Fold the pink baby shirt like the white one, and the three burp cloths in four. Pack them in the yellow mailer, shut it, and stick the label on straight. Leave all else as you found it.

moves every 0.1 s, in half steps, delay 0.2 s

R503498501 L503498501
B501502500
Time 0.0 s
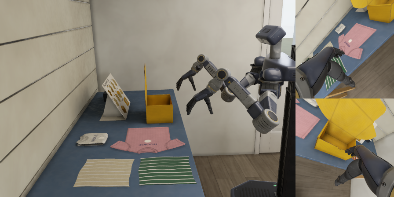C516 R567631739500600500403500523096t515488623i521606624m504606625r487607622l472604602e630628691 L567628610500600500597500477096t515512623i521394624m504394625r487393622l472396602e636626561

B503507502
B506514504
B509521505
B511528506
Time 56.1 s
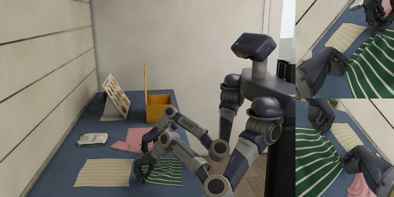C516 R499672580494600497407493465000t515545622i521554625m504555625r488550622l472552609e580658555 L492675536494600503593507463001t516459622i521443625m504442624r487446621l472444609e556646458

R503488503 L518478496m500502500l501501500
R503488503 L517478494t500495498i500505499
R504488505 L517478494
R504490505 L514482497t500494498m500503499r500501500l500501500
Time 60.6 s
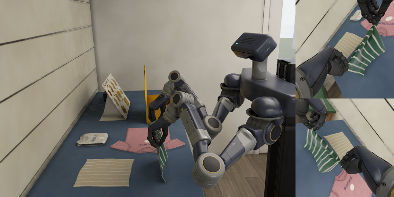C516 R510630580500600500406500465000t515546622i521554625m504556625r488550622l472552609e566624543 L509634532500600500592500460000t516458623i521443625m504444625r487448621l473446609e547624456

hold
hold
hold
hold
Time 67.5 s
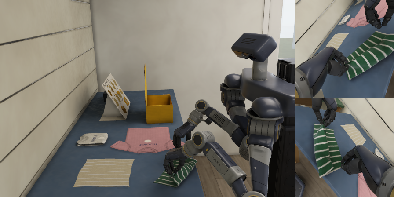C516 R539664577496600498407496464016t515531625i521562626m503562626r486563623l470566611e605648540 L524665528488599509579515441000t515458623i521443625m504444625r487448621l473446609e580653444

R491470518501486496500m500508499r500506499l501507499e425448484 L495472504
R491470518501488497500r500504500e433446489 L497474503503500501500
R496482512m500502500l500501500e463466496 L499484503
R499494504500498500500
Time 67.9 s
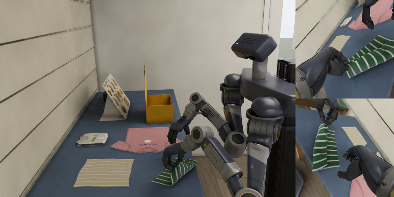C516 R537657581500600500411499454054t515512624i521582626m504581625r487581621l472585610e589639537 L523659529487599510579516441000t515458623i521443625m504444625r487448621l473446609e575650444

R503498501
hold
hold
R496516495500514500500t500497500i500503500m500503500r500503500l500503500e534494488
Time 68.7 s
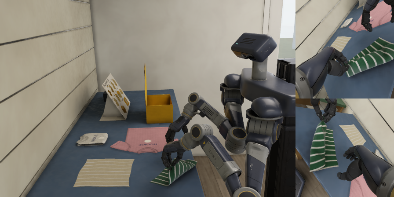C516 R535661579500600500406500467061t515509624i521585626m504585625r487586622l472588609e599636534 L523658529486599510579517441000t515458623i521443625m504444625r487448621l473446609e575650444

R491536486501532502500e575512504
R491536486501532502500e568508506
R494536487501532502500
R494534487501532502500
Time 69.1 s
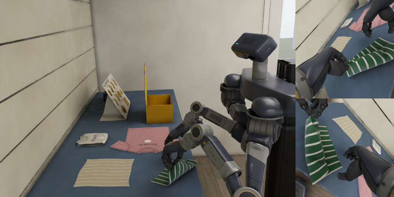C516 R533669576500600500400500491061t515509624i521585626m504585625r487586622l472588610e615639535 L523658529487599510579517441000t515458623i521443625m504444625r487448621l473446609e575650444

R494534487500530500500
R497526492498518501500
R501518497
R503512501501502502500
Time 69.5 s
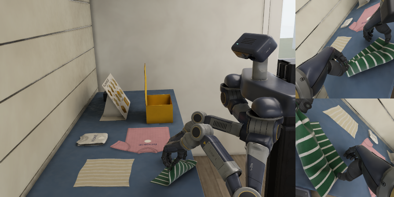C516 R531676573499600500401499511061t515509624i521585626m504585625r487586622l472588610e624639536 L523658529487599510579517441000t515458623i521443625m504444625r487448621l473446609e575650444

R501508502
R503506501
hold
Rt500502500i500498500m500498500r500498500l500498500
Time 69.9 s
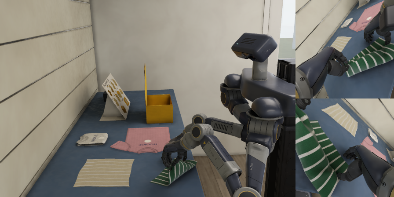C516 R531678573498600500401498512062t515508624i521585626m504585625r487586622l472588610e625639537 L523658529486599510579517441000t515458623i521443625m504444625r487448621l473446609e575650444

Rt501505500r500494500l500494500
Rt501504500i500498500m500497500r500497500l500498500
R501504502m500499500r500495500l500496499
Rt501509500i500497500m500498500
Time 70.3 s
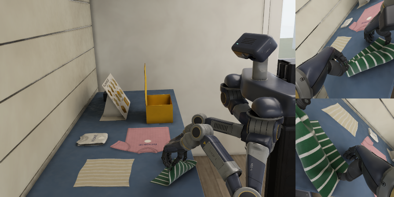C516 R531678573499600500401499512059t515509624i521584626m504583625r487582622l472583610e625639537 L523658529486599510579517441000t515458623i521443625m504444625r487448621l473446609e575650444

Rt501503500i500499500m500499500r500497500l500497500
Rt501508500i500497500m500498500r500498500l500498500
Rt500503500i500499500m500499500
Ri500497500m500497500r500501500l500501500
Rt501505500m500498500r500497500l500498500
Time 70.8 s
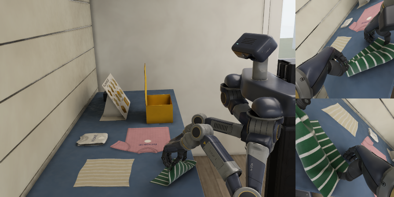C516 R531678573499600500401499512053t515512624i521580626m504580625r487578622l472580609e624639536 L523658529486599510579517441000t515458623i521443625m504444625r487448621l473446609e575650444

Rt500504501i500497500m500497500r500499500l500499500
Rt501504501m500499500r500496500l500496500
Rt501509499i500496499m500498499r500497500l500497500
Rt501505500i500496500m500496500r500498500l500499500
Rt500506500i500495500m500495500r500498500l500498500
Rt500504500
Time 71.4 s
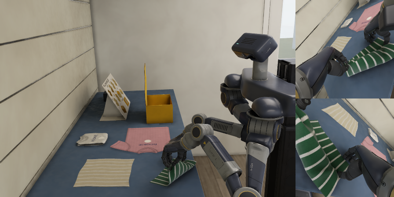C516 R531678573499600500401499512045t515516624i521575625m504577625r487574622l472576609e624639536 L523658529486599510579517441000t515458623i521443625m504444625r487448621l473446609e575650444

Rt500505500i500496500m500495500r500496500l500496500
Rt500505500i500497500
Rt500505500i500496500m500495500r500496500l500496500
Rt501506500
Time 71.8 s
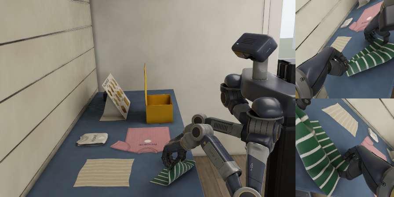C516 R531678573499600500401499512038t514517624i521571625m504571625r488571622l472573609e624639536 L523658529486599510579517441000t515458623i521443625m504444625r487448621l473446609e575650444

Ri500495500m500496500r500496500l500496500
R501506504501500504500t501506500
Rt500506500i500495500m500496500r500496500l501495500
Rt500506500i500497500r500497500
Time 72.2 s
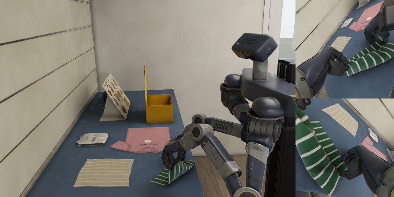C516 R531678573498600500401498512031t515520625i521566626m504566625r488567622l472569609e625639537 L523658529486599510579517441000t515458623i521443625m504444625r487448621l473446609e575650444

R501506502t500506500i500496500m500496500r500496500l500496500
Rt500507500
R501506502499498503500t500507500i500496500m500496500r500496500l500496500
Rt501507500
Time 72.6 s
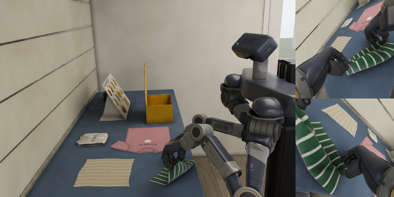C516 R531678573498600500401498512022t514525625i521562626m504562625r488562622l472564609e625639537 L523658529486599510579517441000t515458623i521443625m504444625r487448621l473446609e575650444

R503506501501500502500t501507500i500496500m500495500r500495500l500496500
R503508501501500504500t501507500l500497500
Rt500507500i500494500m500495500r500494500l500495500
Rt501507500i500494500m500495500r500494500l500495500
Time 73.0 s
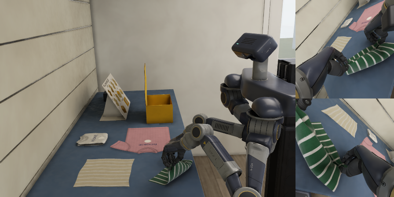C516 R531677573496600500401496511012t514531625i521558626m504558625r488558622l472560609e626640537 L523658529486599510579517441000t515458623i521443625m504444625r487448621l473446609e575650444

R501508502501500502500t500507500i500493500m500495500r500494500l500495500
Rt500502499i500493498m500494499r500494500l500495500
R503508503i500494498m500493499r500495500l500495500
Rt500507499i500499500m500498499l500495500
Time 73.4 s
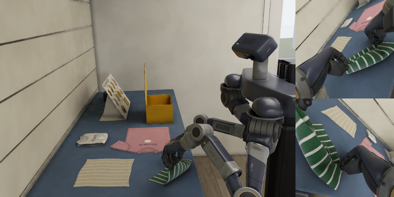C516 R531677573494600501401494512002t515535626i521551626m504554626r487551622l472554609e627640538 L523658529486599510579517441000t515458623i521443625m504444625r487448621l473446609e575650444

R503506501t501513497i500498499m500498498
Rt501518495i499496498m500497498
Rt501518494i499493498m501495498
R503504501m501495498
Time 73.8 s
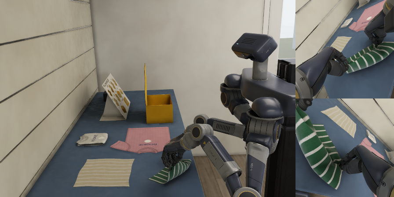C516 R531677573494600501401494512000t516539625i521549625m504553626r487547622l472549609e628640538 L523658529486599510579517441000t515458623i521443625m504444625r487448621l473446609e575650444

hold
hold
hold
hold
hold
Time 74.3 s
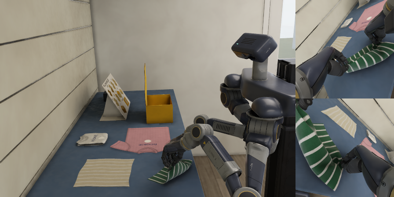C516 R531678573495600501401494512000t514544623i521550626m504550624r487547622l472549609e628641538 L523658529486599510579517441000t515458623i521443625m504444625r487448621l473446609e575650444

R501498502
R501494502
R501492504
R503490503
R501484502
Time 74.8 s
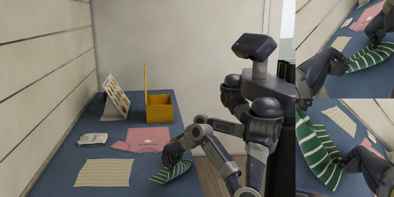C516 R531677573495600501401495511000t514544623i521551626m504550625r487547622l472549609e627640538 L523658529487599510579517441000t515458623i521443625m504444625r487448621l473446609e575650444

R499480503
R498480505
R498482505
hold
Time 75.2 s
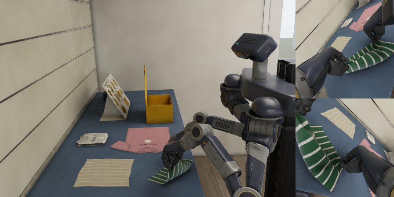C516 R531673574495600501401495511000t514544623i521551626m504550625r487547622l472549609e625639536 L523658529486599510579517441000t515458623i521443625m504444625r487448621l473446609e575650444

R501496502t502507498i499494498r500504500l501504500
Rt501501499i500498499m499500500
hold
Ri500498499l500501500
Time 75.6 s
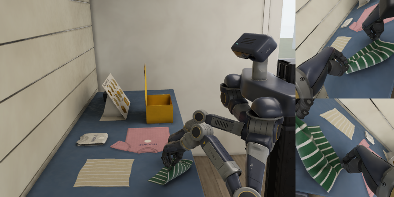C516 R530672574495600501401495511000t514543624i521551626m504550625r487550622l473552609e624638536 L523658529487599510579517441000t515458623i521443625m504444625r487448621l473446609e575650444

hold
Rm501500500
R503510503499500498500t501504499i500501500
R502520506498500494500
R502522506499500492500
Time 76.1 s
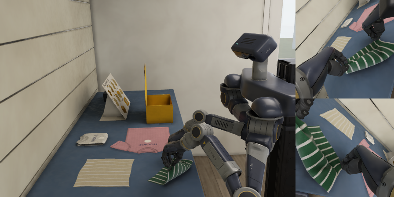C516 R530672574495600501401495511000t513541624i521548625m504550625r487551622l473553609e624638536 L523658529487599510579517441000t515458623i521443625m504444625r487448621l473446609e575650444

R502522506500500494500e489498498
R501518504
R501512502t501503498
R503506501t502508497i500498499m500498499r500496500l500496500
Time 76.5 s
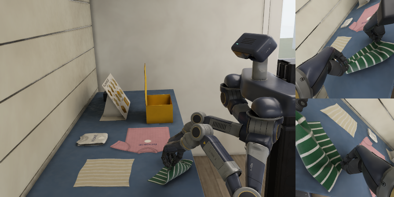C516 R531677575500600500401500511000t513541624i521549625m504550625r487551622l473553609e622639536 L522658529487599510579517441000t515458623i521443625m504444625r487448621l473446609e575650444

R501502502500498500500t502513495i500495498m500497499
R488500508500492500500t503513496 L501502502497496499500
R477500514500486500500i499496498 L503504501496494495500
R472500516500482500500 L503506503496492493500
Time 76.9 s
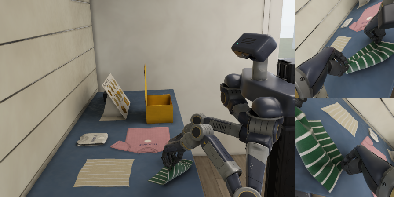C516 R530678575500600500400500510000t513542623i522547625m504549624r487548622l472549609e620640536 L523658529487599510579517442000t515458623i521443625m504444625r487448621l473446609e574650445

R472500516500480500500t503512496 L503506503496492493500
R472500516500482500500t503513496i499495498 L504504501496492495500
R472502516498482501500 L504504501496492495500
R472502516498482501500 L505506502496492493500
